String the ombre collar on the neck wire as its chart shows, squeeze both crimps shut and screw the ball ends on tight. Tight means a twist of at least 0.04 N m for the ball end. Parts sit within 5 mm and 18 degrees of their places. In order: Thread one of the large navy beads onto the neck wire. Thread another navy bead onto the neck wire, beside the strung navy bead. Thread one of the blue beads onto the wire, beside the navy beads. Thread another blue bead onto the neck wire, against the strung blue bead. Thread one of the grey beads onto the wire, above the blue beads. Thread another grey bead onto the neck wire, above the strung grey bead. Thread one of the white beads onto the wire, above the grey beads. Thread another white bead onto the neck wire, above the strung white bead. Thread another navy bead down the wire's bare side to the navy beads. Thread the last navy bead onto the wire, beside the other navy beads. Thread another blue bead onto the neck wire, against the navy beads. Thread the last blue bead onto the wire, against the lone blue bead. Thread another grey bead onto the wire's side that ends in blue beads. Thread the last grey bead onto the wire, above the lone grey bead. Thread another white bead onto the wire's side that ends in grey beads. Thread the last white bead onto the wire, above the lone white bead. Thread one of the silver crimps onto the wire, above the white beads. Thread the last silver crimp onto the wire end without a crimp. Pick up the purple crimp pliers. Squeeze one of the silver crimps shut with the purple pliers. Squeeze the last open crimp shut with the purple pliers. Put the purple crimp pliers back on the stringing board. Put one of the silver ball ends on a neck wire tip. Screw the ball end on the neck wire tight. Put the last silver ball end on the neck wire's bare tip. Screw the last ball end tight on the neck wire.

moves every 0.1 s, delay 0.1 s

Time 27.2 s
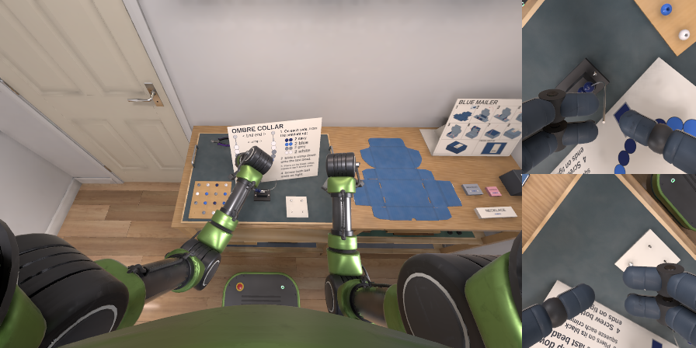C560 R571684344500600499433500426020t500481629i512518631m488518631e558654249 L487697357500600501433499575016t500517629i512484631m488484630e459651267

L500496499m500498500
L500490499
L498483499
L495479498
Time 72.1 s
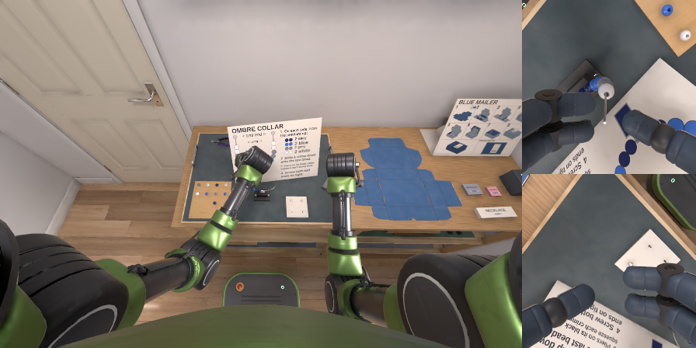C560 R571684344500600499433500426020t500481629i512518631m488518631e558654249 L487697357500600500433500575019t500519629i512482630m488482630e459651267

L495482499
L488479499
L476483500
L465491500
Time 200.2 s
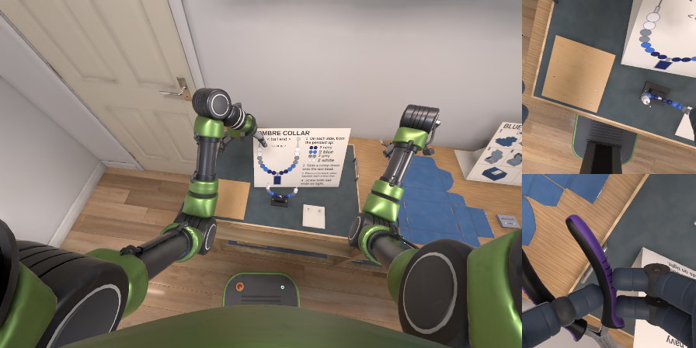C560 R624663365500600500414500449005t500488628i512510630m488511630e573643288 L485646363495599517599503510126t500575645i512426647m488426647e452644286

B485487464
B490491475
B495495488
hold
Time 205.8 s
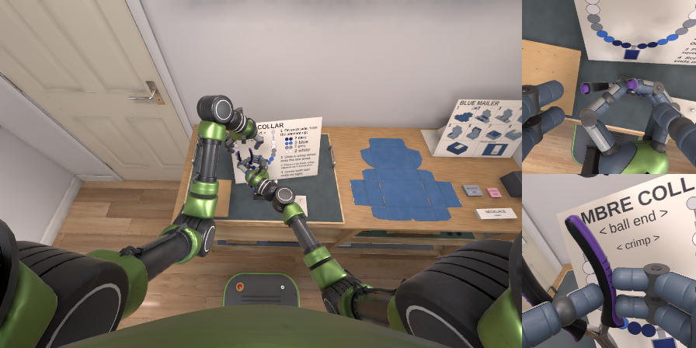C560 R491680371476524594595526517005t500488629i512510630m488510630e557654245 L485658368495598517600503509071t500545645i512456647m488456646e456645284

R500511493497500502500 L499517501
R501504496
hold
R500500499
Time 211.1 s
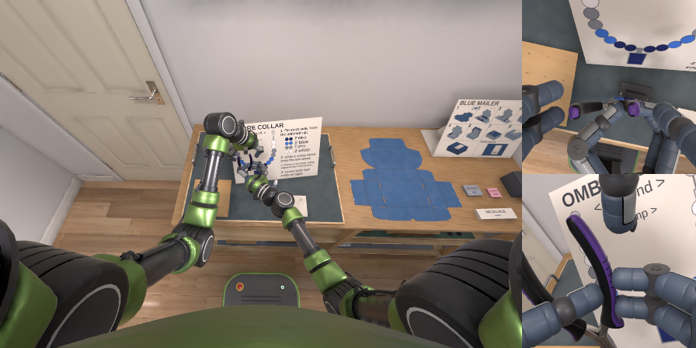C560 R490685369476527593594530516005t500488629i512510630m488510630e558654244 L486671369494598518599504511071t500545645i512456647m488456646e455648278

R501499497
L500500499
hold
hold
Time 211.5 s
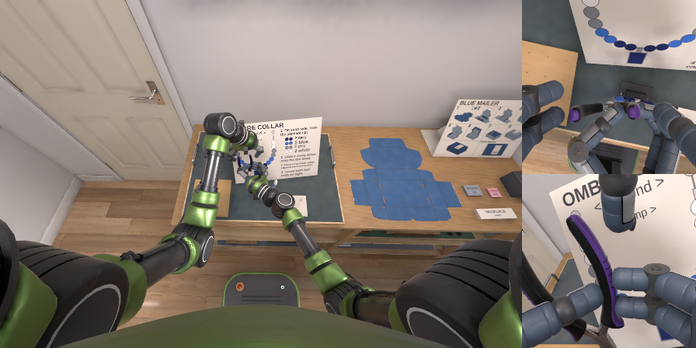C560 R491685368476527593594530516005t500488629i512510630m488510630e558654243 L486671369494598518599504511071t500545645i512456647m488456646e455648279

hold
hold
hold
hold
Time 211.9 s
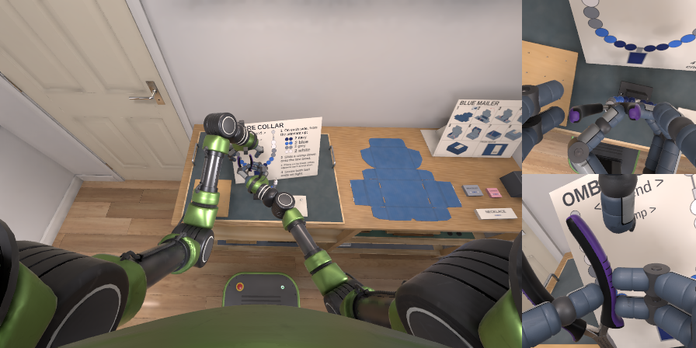C560 R491685368476527593594530516005t500488629i512510630m488510630e558654243 L486671369494598518599504511071t500545645i512456647m488456646e455648279

L499499499500501500500
L498500499500502500500t500496500i500504500m500504500
Lt500488500i500512500m500512500
Lt500488500i500512500m500512500
Lt500489500i500512500m500512500
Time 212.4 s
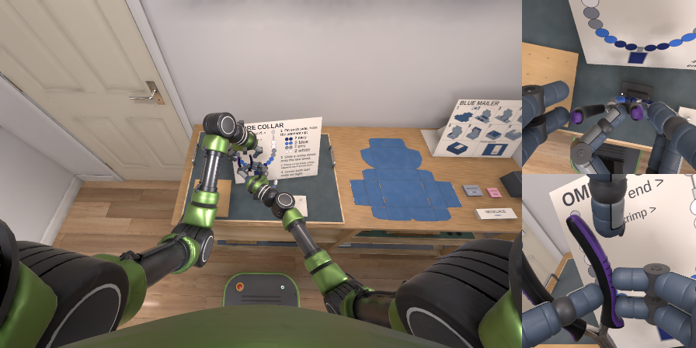C560 R491685368476527593594530516005t500488629i512510630m488510630e558654243 L485671369494598518599504509057t500538646i512463647m488463647e455648279

L500499498t500493498i500505499m500506499
Lt500480494i500512497m500516496
Lt500469489i500519494m500526493
Lt500470489i500518494m500528492
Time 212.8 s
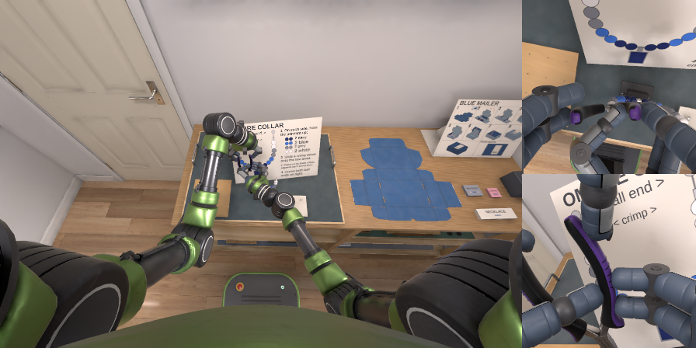C560 R491684368476527593594530516005t500488629i512510630m488510630e558654243 L485671369494598518599504509045t500532644i512475645m488463647e455648279

Lt500469488i500516495m500535490
Rm500496498 L499499499t500473490i500508498m500536489
Lt500477492i500502500m500531492
Lt500481495i500496503m500528494
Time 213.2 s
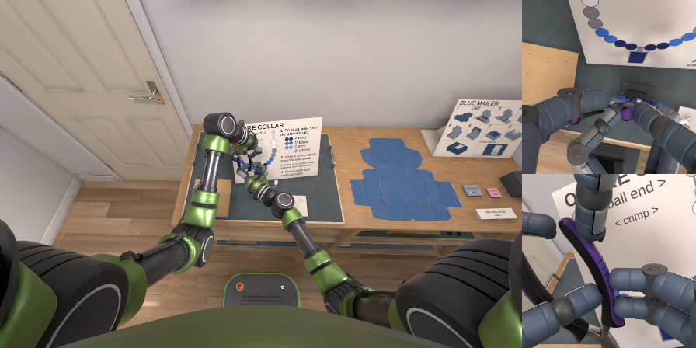C560 R490684368476527593594529516005t500487629i512509630m488510630e558654243 L485671369494598518599504509031t500526643i512493640m488463647e455648279

Lt500485496i500493503m500525495
Lt500488498i500492503m500522496
Lt500485496i500496501m500526494
Lt500474490i500506497m500534490
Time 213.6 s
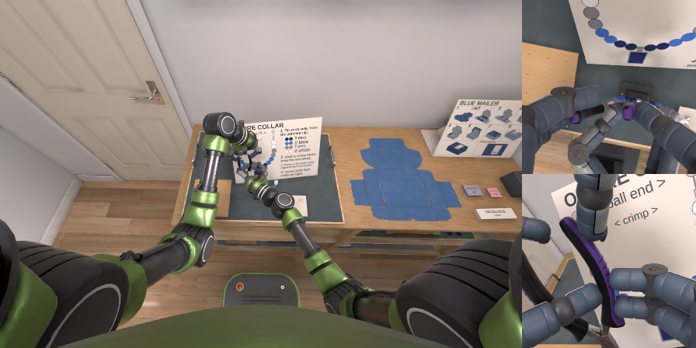C560 R490684368476527593594529516005t500487629i512509630m488510630e558654243 L485671369494598518599504509036t500528644i512486643m488464647e455648279

Lt500470488i500510496m500536489
Lt500470487i500510496m500537488
Rt500507496i500498499 Lt500470488i500505498
Li500502500m500538488
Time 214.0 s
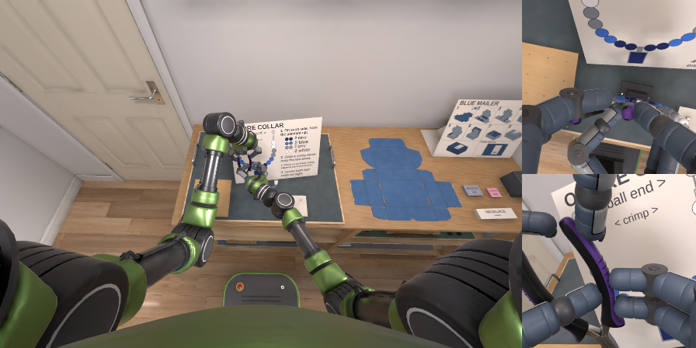C560 R490684368476527593594529516005t500487629i512509630m488510630e558654243 L485671369494598518600504509030t500526644i512495639m488464647e455648279

Lt500472489i500500501
hold
Lt500479493i500499500m500529493
Lt500493499i500500499m500510499
Lt500501500m500499500
Lt500502500i500498500m500498500
Lt500502500i500496501m500497500
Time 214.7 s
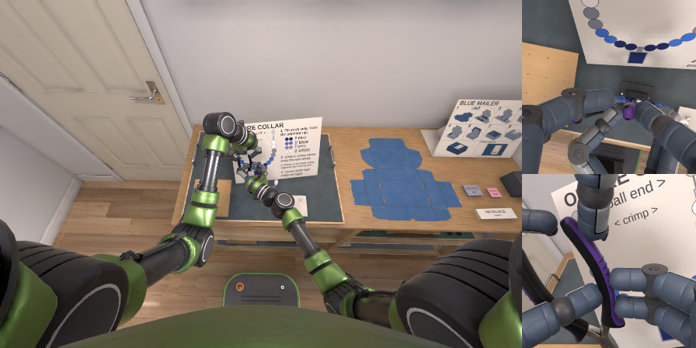C560 R490684368476527593594529516005t500487629i512509630m488510630e558654243 L485671369494598518599504509033t500529645i512495639m488463647e455647279

R501500499 Lt500502499i500495501m500496500
Lt500511500i500475505m500489499
Lt500516500i500469506m500487499
Lt500514501i500472505m500493500
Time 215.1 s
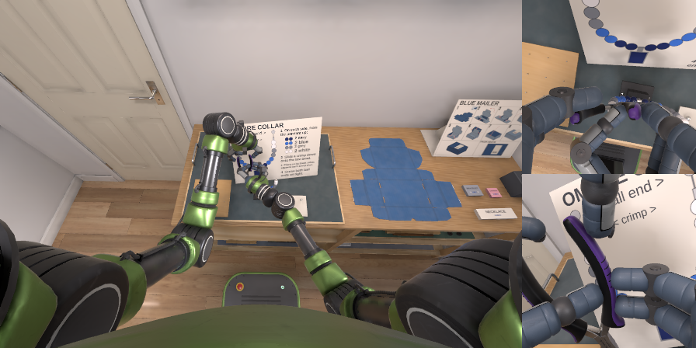C560 R491685368476527593594529516005t500488629i512510630m488510630e558654243 L485671369494598518599504509053t500537645i512480643m488455647e454648279

Lt500505501i500483502m500501500
Lt500499501i500492501m500505500
R499499501 L500497501t500498500m500506500
R499499504 L499493503i500498500
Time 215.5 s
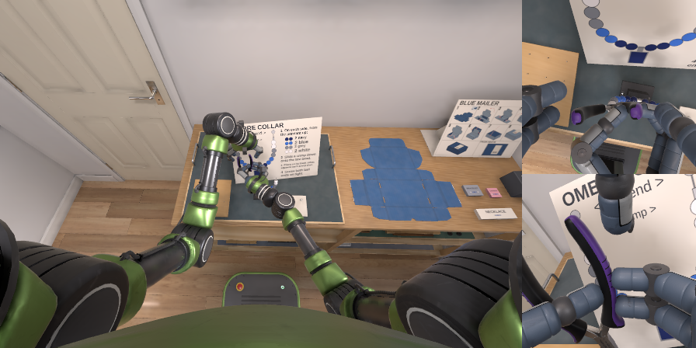C560 R491685368476527593594530516005t500488629i512510630m488510630e558654243 L485671369494598518599504509073t500546646i512458646m488453647e454648279

R498499507 L499489505
R499499510 L500487507
R506497510500499500500 L507485508500498500500
R515496509500497500500 L517484508500495500500
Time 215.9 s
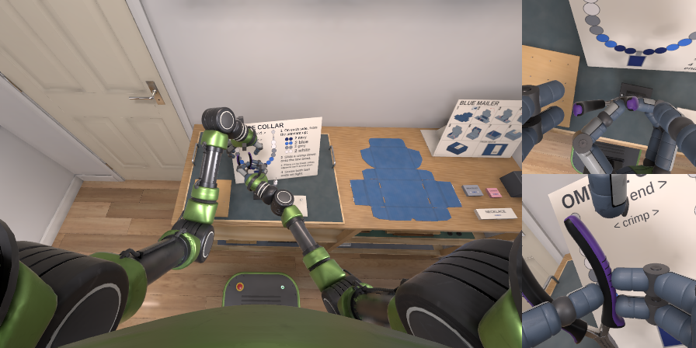C560 R490685371476527593594530516005t500488629i512510630m488510630e557654245 L485667371494598518599504509072t500545645i512457646m488456647e455646281

R528496507500495500500 L529488506500493500500
R539497505500493499500 L539493503500492500500
R546499502499492499500 L545498500500492499500
R547500499499491499500 L546500497500492499500
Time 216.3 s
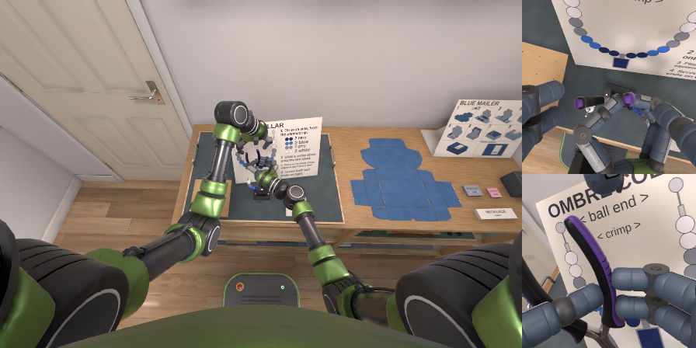C560 R501684374469528591593529522005t500488629i512510630m488510630e557654246 L496664374492598517598504518072t500545645i512457646m488456647e459644285

R542501495500492499500 L540501494501492499500
R534502493500494499500 L533501491501493499500
R523502491500496500500 L523501490501495499500
R513502492500497500500 L514502490500497499500
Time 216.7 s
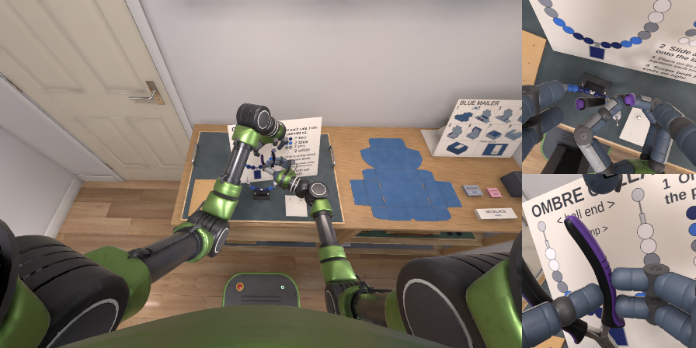C560 R515684372461528588591528531005t500488629i512510630m488510630e557654245 L509664372492598516596503527072t500545645i512457646m488456647e464643285

R506501494
hold
hold
hold
hold
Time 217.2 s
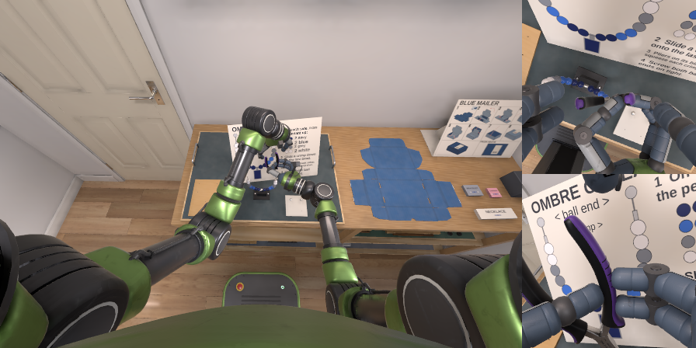C560 R517685371459528587590528533005t500488629i512510630m488510630e557654244 L512665370492598516596503529072t500545645i512457646m488456647e466643284

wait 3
R499498496 L498500496500499500500
R499498493 L498500494500497499500
R499498493 L498500494500497499500
L498500494501497499500
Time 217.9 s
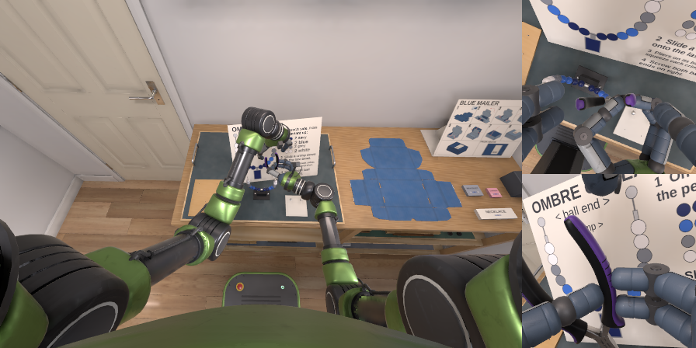C560 R517685370459528587590528533005t500488629i512510630m488510630e557654243 L512665369492598516595503530072t500545645i512457646m488456647e465644283

hold
R499499499
hold
hold
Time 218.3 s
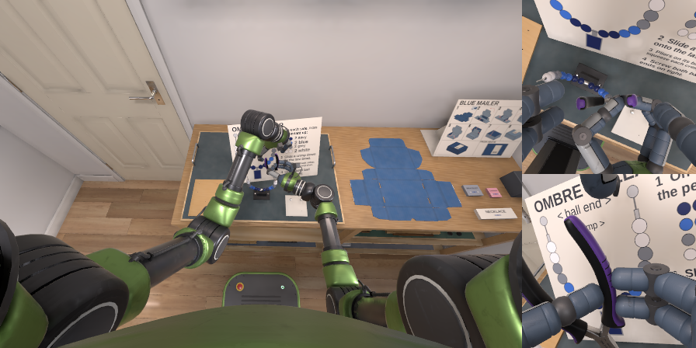C560 R517684369459528587590528533005t500488629i512510630m488510630e557654242 L512665368493598516594502533072t500545645i512457646m488456647e465645282

hold
R500499498 L500506499
R501499496 L500513498
R501500496 L500516498
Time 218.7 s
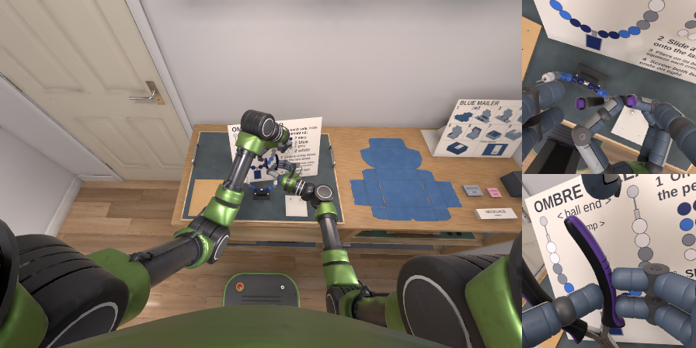C560 R517684369459528587590528533005t500488629i512510630m488510630e557654242 L512666368493598516594502533072t500545645i512457646m488456647e465645282

R501500497 L500513498
R501500497 L500508499
hold
R500499498
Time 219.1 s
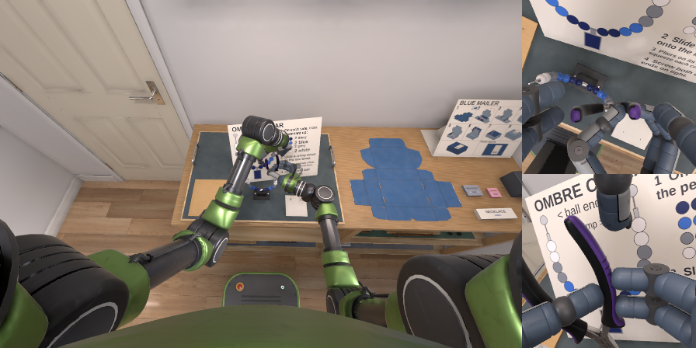C560 R518685368459528587590528533005t500488629i512510630m488510630e557654241 L512671368493598516594502533072t500545645i512457646m488456647e464646280

hold
hold
L498499498500501500500
L498499497t500496500i500504500m500504500
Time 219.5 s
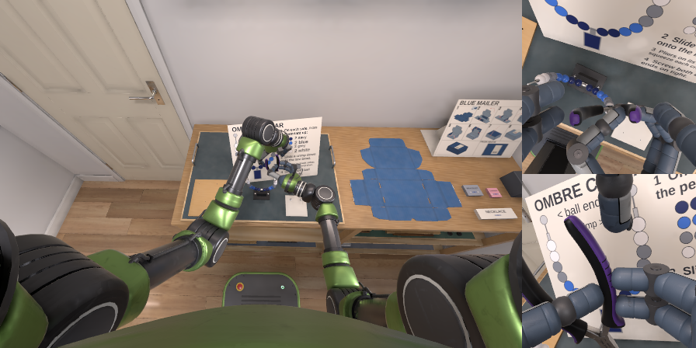C560 R518685368459528587590528533005t500488629i512510630m488510630e557654241 L512671368493598516594502533072t500545645i512457646m488456647e464646280

L498499497500501500500t500488500i500512500m500512500
Lt500488500i500512500m500512500
Lt500488500i500511500m500512500
Lt500492498i500506499m500506498
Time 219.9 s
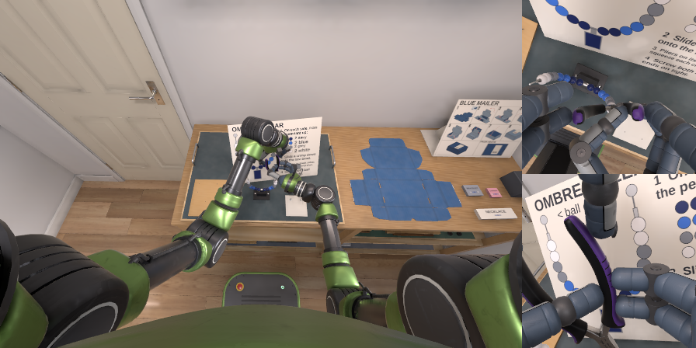C560 R518685368459528587590528533005t500488629i512510630m488511630e557654241 L511671368493598516595502532054t500536646i512466646m488464647e464646280

Ri500497499m500494496 Lt500480494i500513497m500516496
Lt500469488i500520493m500526492
Lt500469488i500518494m500529492
Lt500469488i500515495m500534490
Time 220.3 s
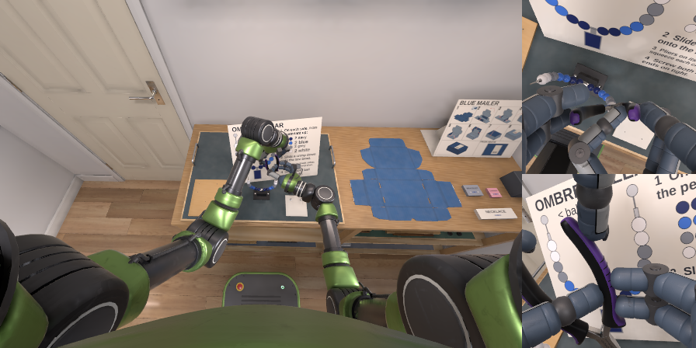C560 R518684368459528587590528533005t500488629i512509630m488510630e557654241 L512671368493598516595502532042t500531644i512480643m488464647e464646280

R501500499 Lt500472491i500508499m500536490
Lt500476492i500502501m500531492
Lt500481495i500496503m500528494
Lt500486496i500492503m500524495
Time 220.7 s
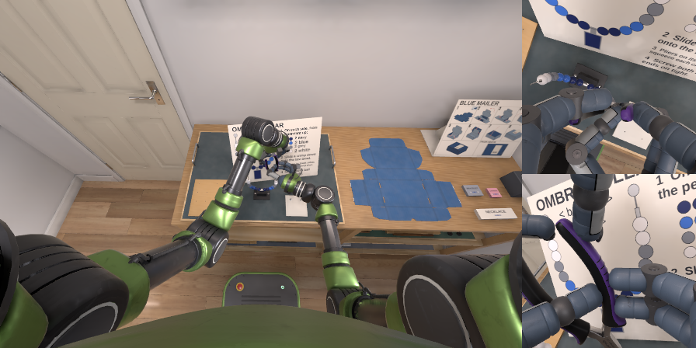C560 R517684368459528587590528533005t500487629i512508630m488510630e558654241 L512671368493598516595502532030t500526643i512493640m488463647e464646280

Ri500499500m500495498 Lt500491499i500490504m500520497
Lt500494499i500490503m500516497
Lm500515498
Lt500493499i500495501m500513498
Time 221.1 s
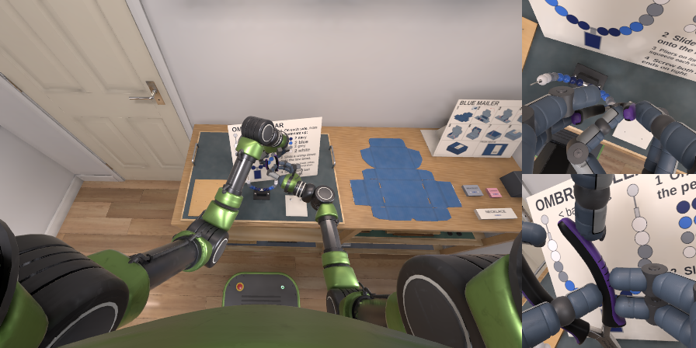C560 R518684368459528587590528533005t500487629i512509631m488510630e558654241 L512671368493598516595502532038t500529645i512483644m488465647e464646280

Lt500491498m500515497
Lt500488497i500501499m500517496
Lt500486496i500503499m500518496
hold
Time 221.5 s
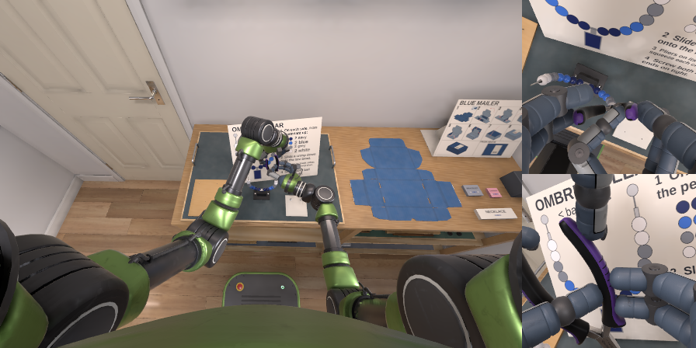C560 R518685368459528587590528533005t500487629i512509631m488510630e558654241 L512671368493598516595502532040t500530645i512479645m488466647e464646280

hold
Lt500478493i500507498m500525494
Lt500469487i500514494m500532490
Lt500468487i500513495m500533490
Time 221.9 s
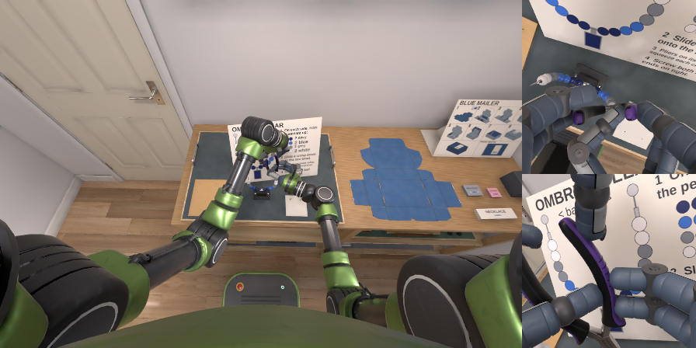C560 R518685368459528587590528533005t500487629i512509631m488510630e558654241 L512671368493598516595502532037t500529645i512483644m488466647e464646280

Li500509497m500535489
Lm500536488
Lt500472488i500501500
Lt500473490i500498501m500535489
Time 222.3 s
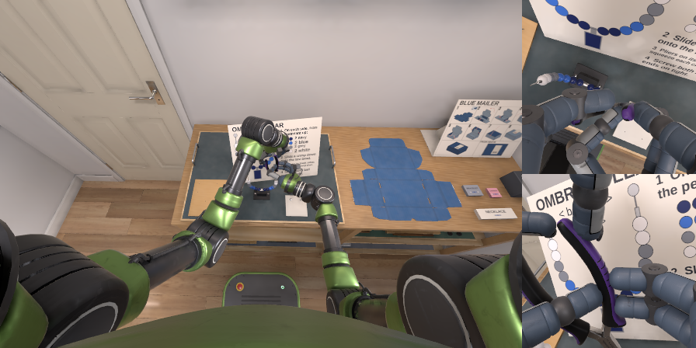C560 R517685368459528587590528533005t500487629i512509631m488510630e558654241 L512671368493598516595502532029t500527644i512496639m488465647e464646280

Lt500474491i500497502m500534490
Lt500475491
Li500498501m500533490
Lt500476491i500498500
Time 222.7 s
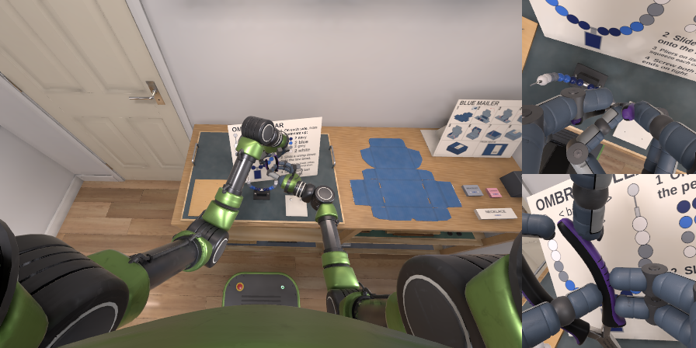C560 R517685368459528587590528533005t500487629i512509631m488510630e558654241 L512671368493598516595502532030t500527644i512494641m488465647e464646280

Lt500477492m500532490
hold
hold
Lt500475491i500501500m500533490
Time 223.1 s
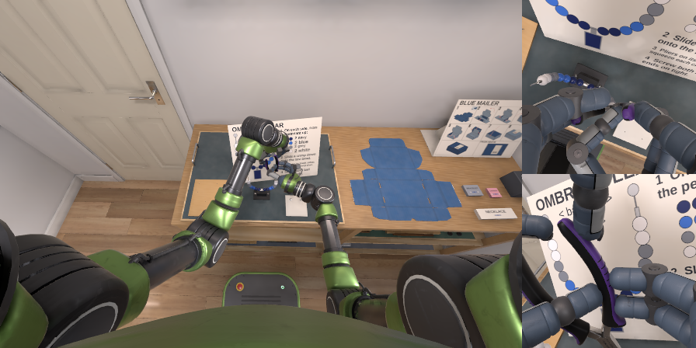C560 R517685368459528587590528533005t500487629i512509631m488510630e558654241 L512671368493598516595502532031t500527644i512492641m488465647e464646280

hold
hold
hold
hold
hold
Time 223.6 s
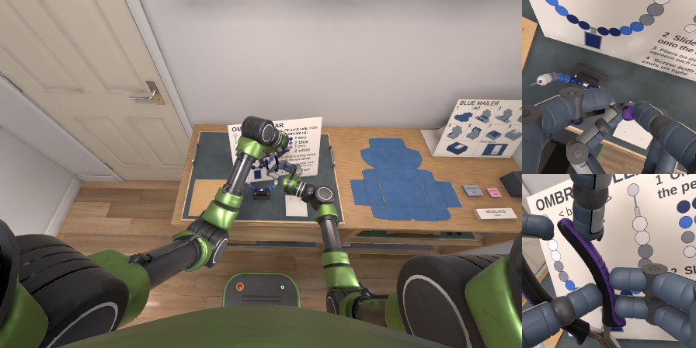C560 R517685368459528587590528533005t500487629i512509631m488510630e558654241 L512671368493598516595502532031t500527644i512493641m488465647e464646280

Lt500476492i500499500
hold
Lt500487496m500519496
Lt500499500i500501500m500502500
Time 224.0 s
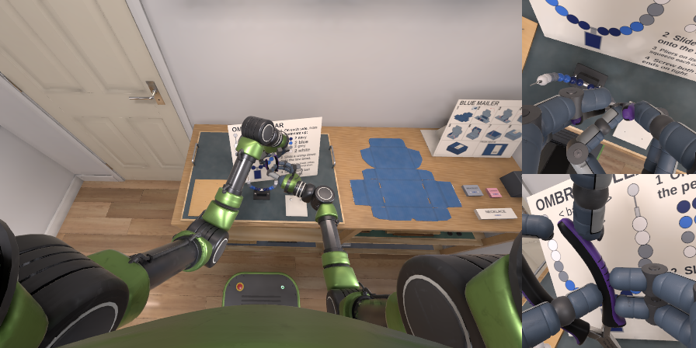C560 R517685368459528587590528533005t500487629i512509631m488510630e558654241 L512671368493598516595502532031t500527644i512493641m488465647e464646280

Lt500501500i500499500m500499500
Lt500501500i500498500m500497500
Lt500502500i500496501m500496500
Lt500505500i500487503m500493500
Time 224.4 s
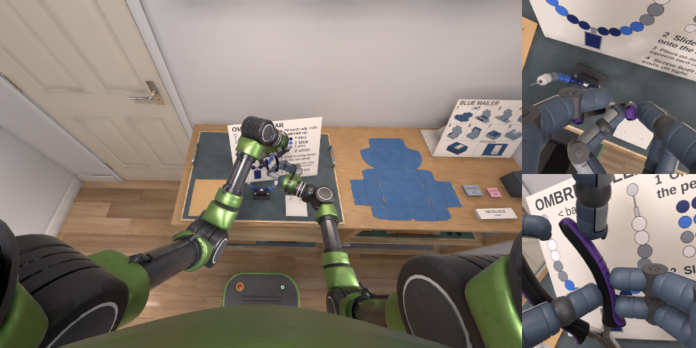C560 R518685368459528587590528533005t500487629i512509631m488510630e558654241 L512671368493598516595502532036t500531645i512492641m488463647e464646280

Ri500498498 Lt500515500i500471505m500486499
Lt500517500i500471504m500490499
Lt500511500i500479502m500497499
Lt500501500i500489501m500503500
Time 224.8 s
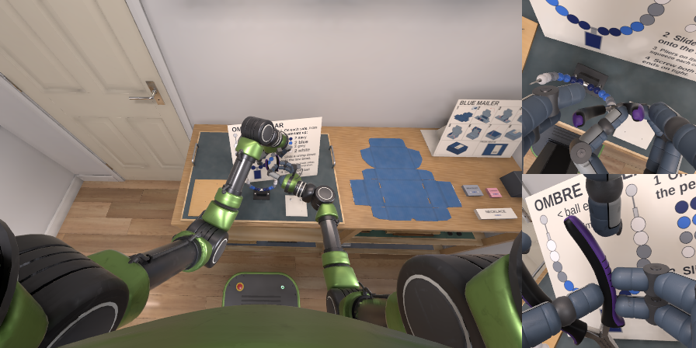C560 R518685368459528587590528533005t500488629i512510630m488510630e557654241 L511671368493598516595502532067t500544645i512468646m488451647e464646280

R499499500 L499498500m500505500
R498499502 L498495501
R497499505 L497492503
R495499507 L496488506i500499500
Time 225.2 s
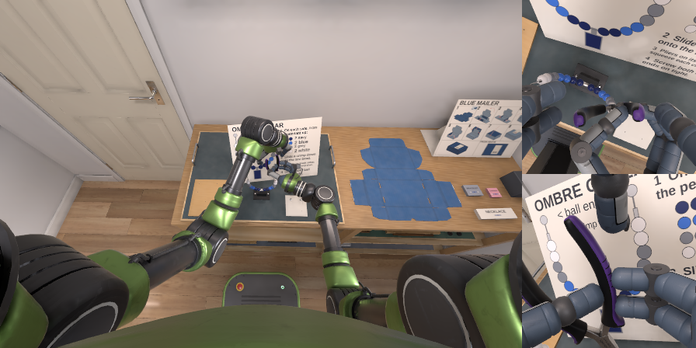C560 R518685368459528587590528533005t500488629i512510630m488510630e557654241 L511671368493598516595502532072t500546645i512458647m488455646e464646280

R495499508 L497483505m500501500
R496499507 L499476500
R496497507 L500466497
R495494508 L500456497
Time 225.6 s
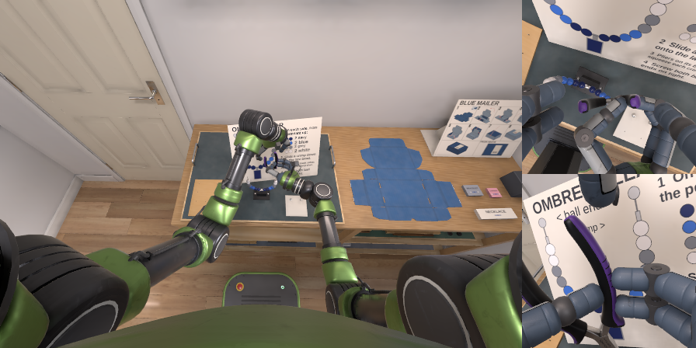C560 R516685371459528587590528533005t500488629i512510630m488510630e557654244 L510665370493598516595502532072t500545645i512457647m488456646e465644283

R494489511501500499500 L497454501
R496485513503500496500 L491463508501498499500
R500481515507499493500 L484470515502495499500
R504480517511499489500 L478471521504493498500
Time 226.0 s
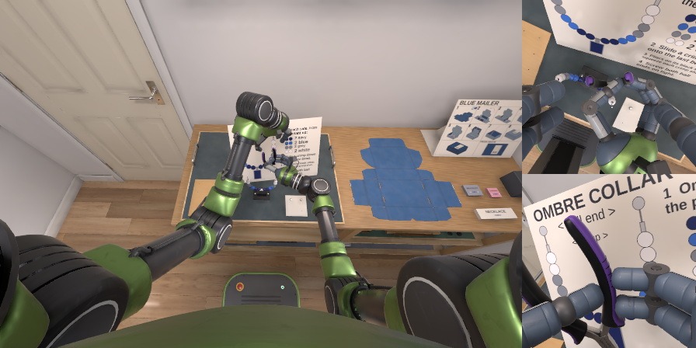C560 R514682376460528587591526533005t500488629i512510630m488510630e557654248 L509650371493598517595501532072t500545645i512457647m488456646e467641288

R508478518515499484500 L472467525505492498500
R510478518518499481500 L467462528506490498500
R512478517520498479500 L463459528506489498500
R513478516521497478500 L460457527507489499500
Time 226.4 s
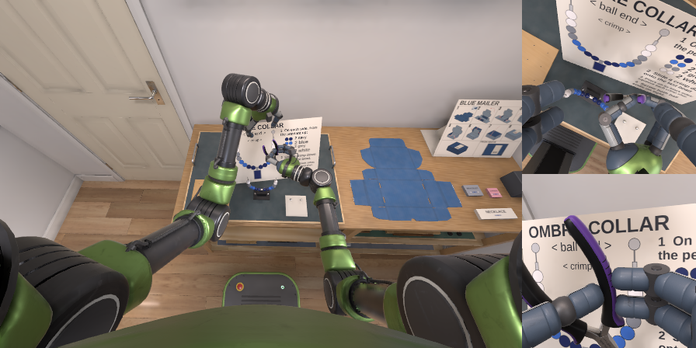C560 R517674382463519591593504537005t500488629i512510630m488510630e557654252 L500639379494597522591497541072t500545645i512457647m488456646e465637295

R513480514521497477500 L461459524507490499500
R512481512520497477500 L464463520506491499500
R512482511519497477500 L469469515505492499500
R512483510519497477500 L475475511504494499500
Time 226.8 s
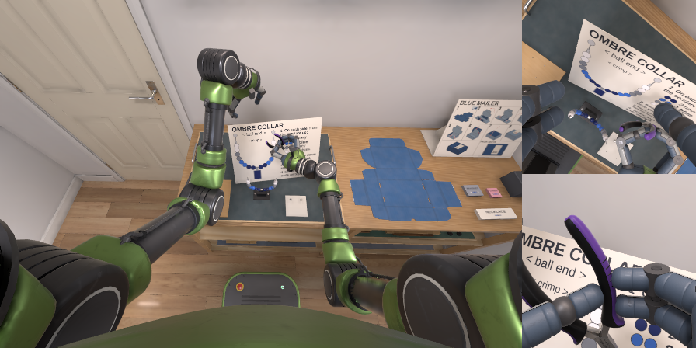C560 R522667388463505593587468537005t500488629i512510630m488510630e558654256 L486624389492596528585491552072t500545645i512457647m488456646e461632303

R512485509519496477500 L482482507503496500500
R512486508518495476500
R511488507517495476500
R512489506516495476500
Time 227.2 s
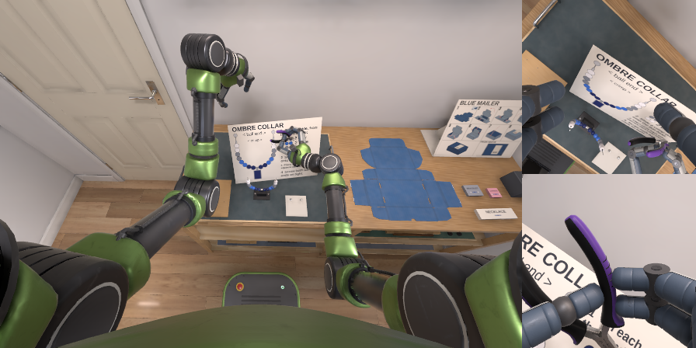C560 R526661392458494590571437529005t500488629i512510630m488510630e558653260 L479617392491595531581489557072t500545645i512457647m488456646e459629307

R512491505516494475500
R512492503515493475500
R512494503515493474500
R513496502514493474500
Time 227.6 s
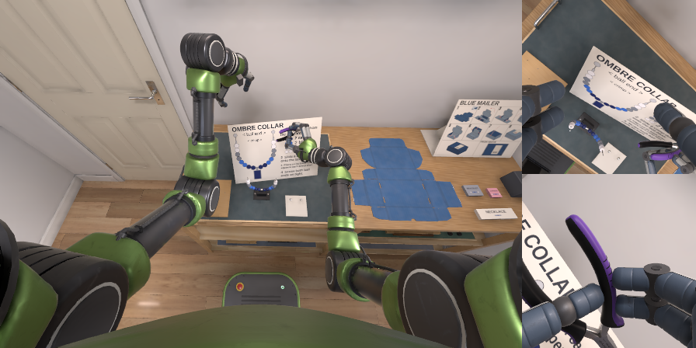C560 R530658394448490585546413518005t500488629i512510630m488510630e559652263 L479617392491594532581489557072t500545645i512457647m488456646e459629306

R514498502513492474500
R516499501512492474500
R517501501511492473500
R518503500511491473500
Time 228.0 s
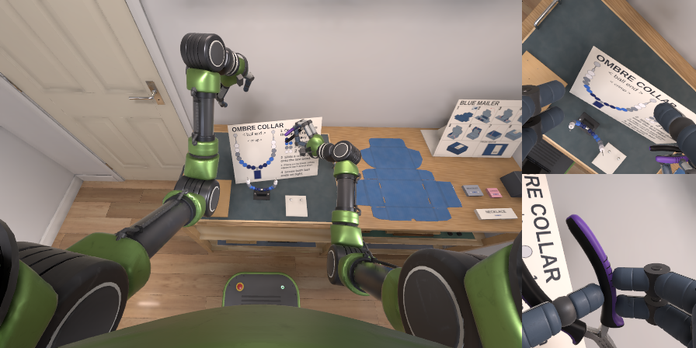C560 R535657395437495578514401505005t500488629i512510630m488510630e561651267 L479617392491594532581489557072t500545645i512457647m488456646e459629306

R520505499510491473500
R522506498508490472500
R524506497507490472500
R526508496506490472500
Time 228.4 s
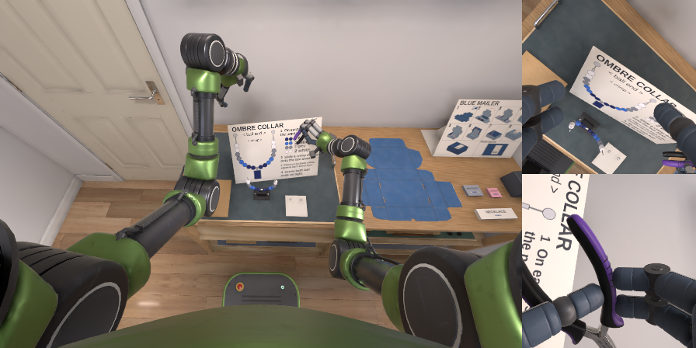C560 R542659395429508570480402491005t500488629i512510630m488510630e562651270 L479617392491594532581489557072t500545645i512457647m488456646e459630306

R528509495504490472500
R531509494503490472500
R534509493502489472500
R536510491501489472500
